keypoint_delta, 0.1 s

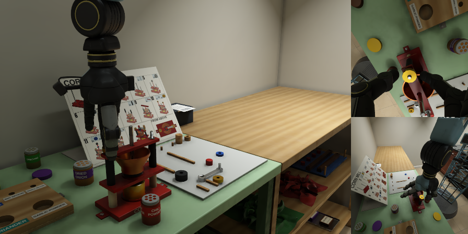R -154 260 674, 0 100 0, -34 0 94, 43, tips 0 -34 176, 30 122 159, 0 32 178, -30 121 160. Camera 431, 0 28 96, 100 1 0

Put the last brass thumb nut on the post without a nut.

R502476501498501504501501496t500501500i500502499m500500500r500503498
